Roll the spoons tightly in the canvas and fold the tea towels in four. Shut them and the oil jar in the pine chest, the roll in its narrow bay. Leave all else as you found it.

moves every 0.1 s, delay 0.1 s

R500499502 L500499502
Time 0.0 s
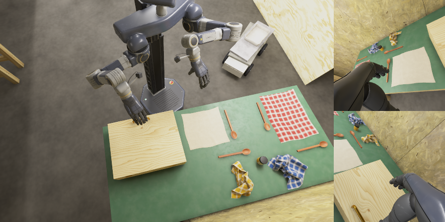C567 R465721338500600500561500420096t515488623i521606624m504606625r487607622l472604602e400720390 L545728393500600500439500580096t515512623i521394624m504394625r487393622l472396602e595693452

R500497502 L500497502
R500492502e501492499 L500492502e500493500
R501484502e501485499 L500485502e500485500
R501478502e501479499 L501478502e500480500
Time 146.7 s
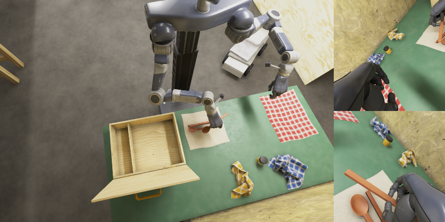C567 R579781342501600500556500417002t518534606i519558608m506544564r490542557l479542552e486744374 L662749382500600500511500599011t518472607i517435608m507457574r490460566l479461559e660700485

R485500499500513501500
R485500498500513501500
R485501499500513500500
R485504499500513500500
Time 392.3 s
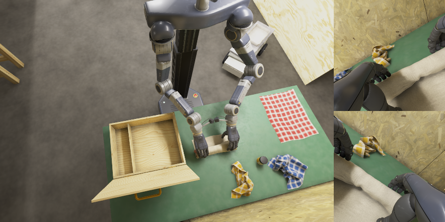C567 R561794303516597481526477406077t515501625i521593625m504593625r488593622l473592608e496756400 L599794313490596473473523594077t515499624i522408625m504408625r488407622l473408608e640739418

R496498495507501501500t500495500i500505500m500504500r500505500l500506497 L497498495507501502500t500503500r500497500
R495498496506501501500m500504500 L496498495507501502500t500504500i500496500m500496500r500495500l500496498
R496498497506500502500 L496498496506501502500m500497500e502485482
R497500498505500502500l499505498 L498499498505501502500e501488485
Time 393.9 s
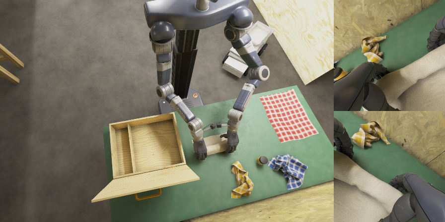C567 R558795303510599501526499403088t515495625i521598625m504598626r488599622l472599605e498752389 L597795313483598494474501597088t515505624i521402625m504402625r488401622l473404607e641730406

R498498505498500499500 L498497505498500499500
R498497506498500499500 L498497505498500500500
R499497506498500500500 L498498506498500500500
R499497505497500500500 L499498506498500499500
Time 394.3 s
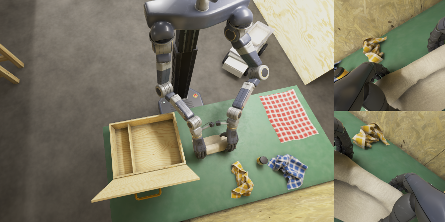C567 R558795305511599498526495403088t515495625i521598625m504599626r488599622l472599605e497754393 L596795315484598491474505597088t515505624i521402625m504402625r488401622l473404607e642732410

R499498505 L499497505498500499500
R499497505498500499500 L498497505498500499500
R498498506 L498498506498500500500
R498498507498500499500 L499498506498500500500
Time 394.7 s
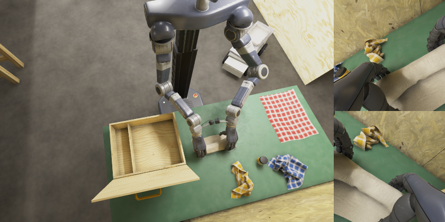C567 R557794307512599495526492404088t515495625i521598625m504599625r488599622l472599605e496755396 L596794316485598488474508596088t515505624i521402625m504402625r488401622l473404607e642734412

R498498506 L499498506e502500503
R498498506499500500500 L498498507499500499500e502500502
R498498505499500500500 L499498506498500499500e502501503
Le500501502
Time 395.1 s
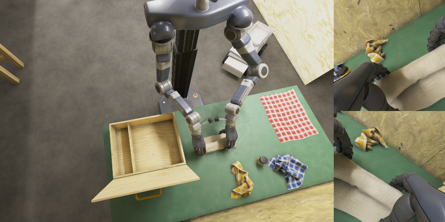C567 R557793309512599493526490404088t515495625i521598625m504599625r488599622l472599605e495756399 L595793318486598486474510596088t515505624i521402625m504402625r488401622l473404607e643734414

R500499502
hold
hold
L499499501
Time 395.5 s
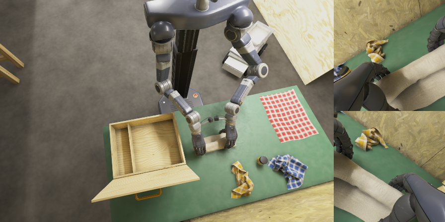C567 R557793309512599493526490404088t515495625i521598625m504599625r488599622l472599605e495757400 L595793319486598485475511596088t515505624i521402625m504402625r488401622l473404607e643734415

R499499501
R499499502499500500500 L499499502r500501500
R498500504 L499500505
R498500506 L498500507
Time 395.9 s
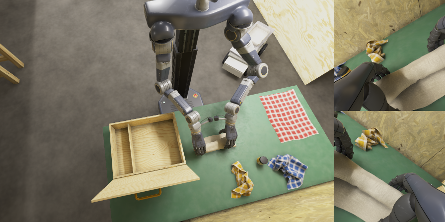C567 R557793310512599492526489404088t515495625i521598625m504599625r488599622l472599605e495757401 L595793319486598485475510596088t515505624i521402625m504402625r488401622l473404607e643735415

R498499507499500499500 L498500507499500500500
R499499507 L498499506
R498500506499501500500 L498499506499500499500
R498500506 L498500507
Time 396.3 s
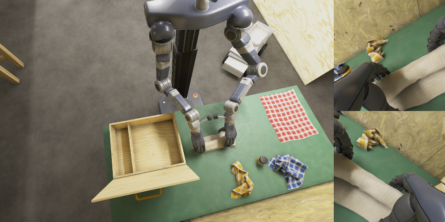C567 R556793312513599491525488404088t515495625i521598625m504599625r488599622l472599605e495758404 L594793322486598484475512596088t515505624i521402625m504402625r488402622l473404607e643736418

R499500506499500500500 L499500507
R498500506 L499500507499500500500
R498500507499500499500 L498500507
R498500507499500499500 L498500506
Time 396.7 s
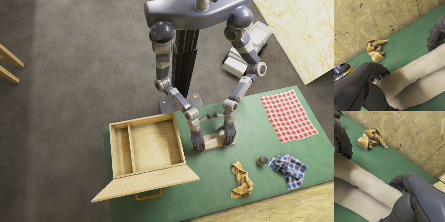C567 R556793315513599489525486404088t515495625i521598625m504599625r488599622l472599605e494759407 L594793324486598483475513596088t515505624i521402625m504402625r488402622l473404607e643738421

R498500507 L498499506
R498499506 L498499506499500500500
R498499506 L498500507
R498500506 L498500507
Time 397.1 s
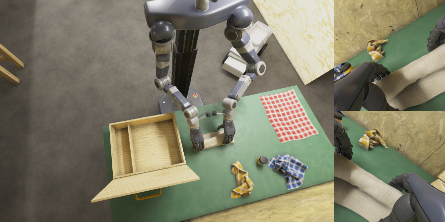C567 R555793317514598489525486404088t515495625i521598625m504599625r488599622l472599605e494759410 L593793327486597482474514596088t515505624i521402625m504402625r488402622l473404607e643739423

R498500507 L498499507
R498500507 L498499506
L499500505
hold
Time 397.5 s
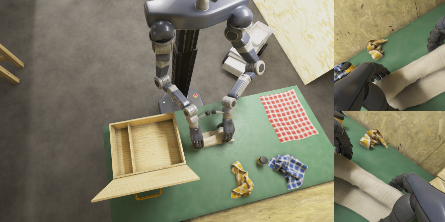C567 R554794319514598489525486404088t515495625i521598625m504599625r488599622l472599605e493759412 L593793329486597482475514596088t515505624i521402625m504402625r488402622l473404607e643740425

R500499501
hold
hold
hold
R500499499 L500499499501500499500e502496493
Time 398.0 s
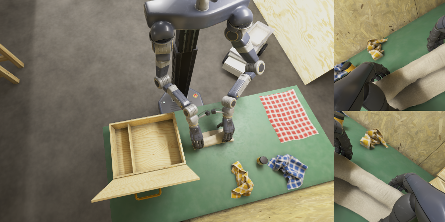C567 R555793319514598489525486404088t515495625i521598625m504599625r488599622l472599605e494759412 L593794329486597482475514596088t515505624i521402625m504402625r488402622l473404607e643740425

R500499496501500500500 L501498497e502494490
R501499495502500501500 L501498495502500500500
R501498495 L501499495502500501500
R501498495502499500500 L501499495
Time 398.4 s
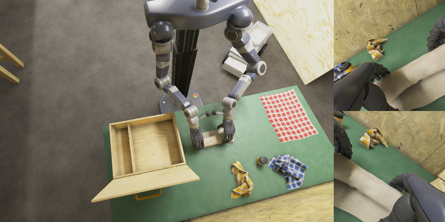C567 R555793317513599491525488404088t515495625i521598625m504599625r488599622l472599605e494759409 L593793327487598485475511596088t515505624i521402625m504402625r488402622l473404607e644738422

R501499496 L501499496501500500500
R501499495502500501500 L501499496503500500500
R501501496503500501500 L500500496504500501500
R501503496504500501500 L501503496504500501500
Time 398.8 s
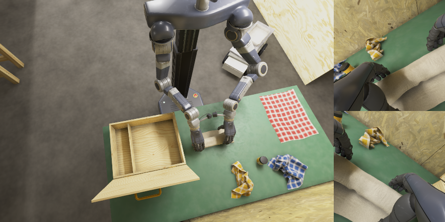C567 R556793315512599495526492404088t515495625i521598625m504599625r488599622l472599605e495758404 L594793325486598489475507596088t515505624i521402625m504402625r488402622l473404607e644736418

R501504498505500501500 L500505498505500501500
R500504499505500501500 L500504499505500501500
R499505499505500501500 L500504499505500502500
R500505499505500501500 L500505500505500502500
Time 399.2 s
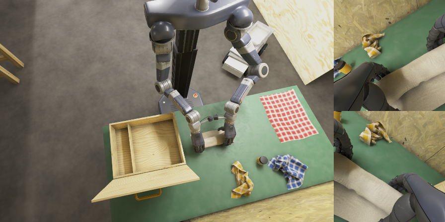C567 R556796314510599503526500403088t515495625i521598625m504599625r488599622l472599605e495757400 L594796324484599497475499597088t515505624i521402625m504402625r488402622l473404607e643734414

R499503502504500501500 L499503502
R499500504 L499500504
R498499506 L498499506
R498499507 L498499507
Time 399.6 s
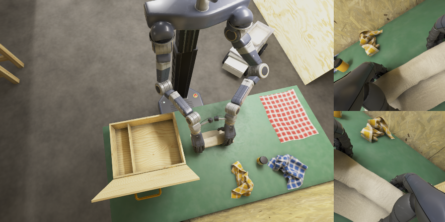C567 R556797315509599506526504403088t515495625i521598625m504599625r488599622l472599605e496756398 L594796325483598499475496597088t515505624i521402625m504402625r488402622l473404607e643733414

R498498506499500500500 L499499506
R498498506 L499498506
R499498505498500500500 L498498506498500499500e502500502
R499497505497500499500 L498497506497500499500
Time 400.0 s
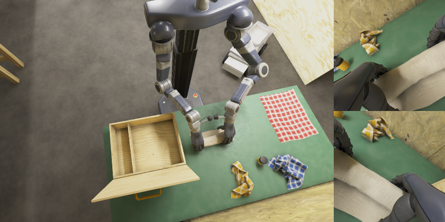C567 R555796317509599505526502403088t515495625i521598625m504599625r488599622l472599605e495757401 L593796327483599499475497597088t515505624i521402625m504402625r488402622l473404607e644734416

R498497506497500499500 L498496506497500499500
R498497507497500499500 L498497506
R499497506 L498497506498500500500
R499496505498500499500 L499496505497500499500
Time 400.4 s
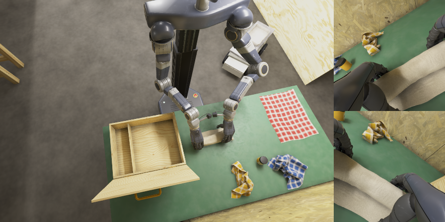C567 R555795319511599501526498403088t515495625i521598625m504599625r488599622l472599605e495758405 L593795329484599495475501597088t515505624i521402625m504402625r488402622l473404607e644735418

R498496505497500499500 L499496505497500499500
R498497506497500500500 L498497505497500499500
R498497505497500500500 L498497505497500500500
R499496505497500499500 L499497505498500500500
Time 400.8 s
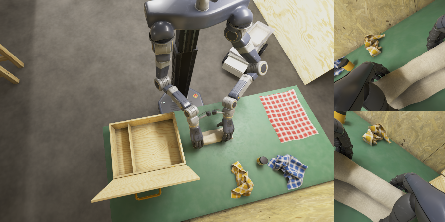C567 R554794321511599497526494404088t515495625i521598625m504599625r488599622l472599605e494759409 L592794331485598490475506597088t515505624i521402625m504402625r488402622l473404607e645737421

R499496505 L499496505498500499500
R499497504498500500500 L499496505498500499500
R498497504498500500500 L498497504498500500500
R499496504 L498496504498500500500
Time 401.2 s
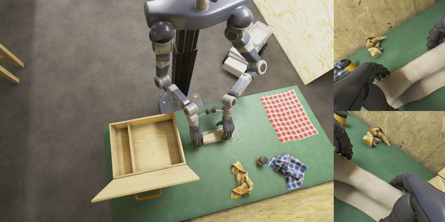C567 R554792322512599494526491404088t515495625i521598625m504599625r488599622l472599605e494760412 L592792332486598487475509596088t515505624i521402625m504402625r488402622l473404607e645738424

R499497503499500499500
R499499502
hold
hold
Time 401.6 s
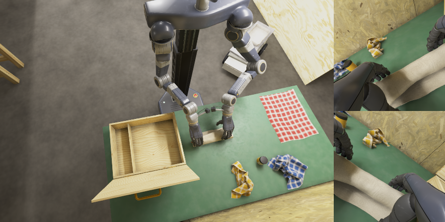C567 R554792323513599492526489404088t515495625i521598625m504599625r488599622l472599605e493760414 L592792333486598486475510596088t515505624i521402625m504402625r488402622l473404607e645739425

R502500498t500499500i500501500r500501500 L501499502497500499500t500497501i500501500r500505500l499501501
R505500496501500499500 L502499504494500498500t500492501i500503501m500502500
R506501496 L502500505493500498500t500498500i500501500m501500500
R505500496 L502500505493500498500t500495500i500502500m500501500l500501500
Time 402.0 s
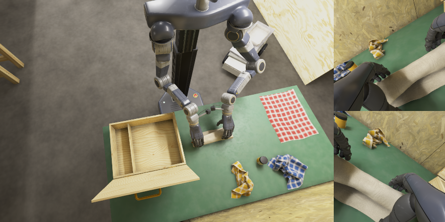C567 R555792321514599493526490404089t515494625i521599625m504599625r488600622l472599605e494760411 L593791334488597479475517595082t515499625i521403626m504403625r488406622l472405607e644741430

R505501496501500499500 L502500505493500498500t500500499m500503500e498505512
R506500495 L502499504493500498500t500498500i500504500m500505500r500502500l500501501
R505500495501500499500 L502500504493500498500i500504500m500505500
R505501496 L501500504494500498500t500497500i500501500m500500499r500503500l500502501
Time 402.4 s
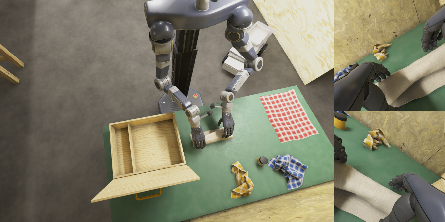C567 R558792319515599495526491404090t515494625i521599625m504599625r488600622l472599605e494759408 L594791335491595470476527593078t515498624i521406626m504406625r488407622l472406607e644743434

R505502497 L501500503494500499500t500492500i500502500m500501500r500503500
R504503498500500499500 L501500502494500499500t500501500i499500500r500504500l501503501
R504503499501500499500e498498493 L502501501494500498500t500497500i500504500m500504500r500504500l500504501
R504503499 L502501501494501498500t500501500i500503500r500501500l500502501
